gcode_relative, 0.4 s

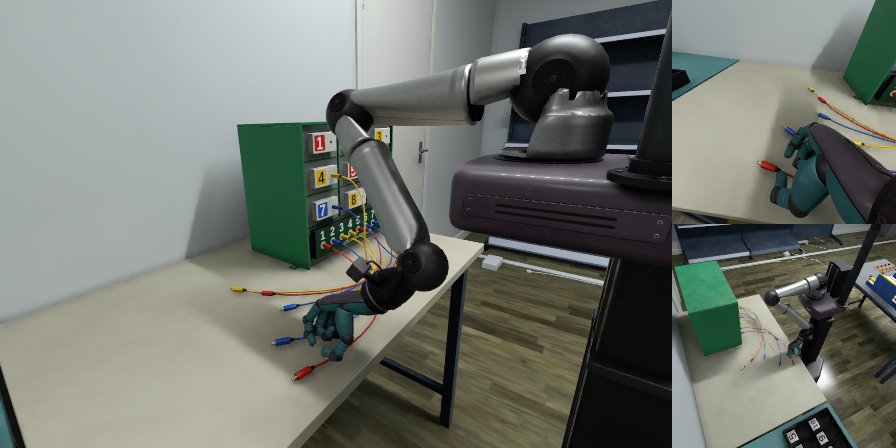R 315 251 39, 12 50 -86, 98 -19 3, 11, tips 18 29 106, 17 66 108, 7 43 74, -10 40 66, -22 39 59. Base. Camera -9 576 418, 61 -73 -31, -77 -63 -3

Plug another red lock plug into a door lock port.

G91 G1 X10.3 Y13.5 Z-16.6 A-0.2 B-0.4 C-1.1 S11.1
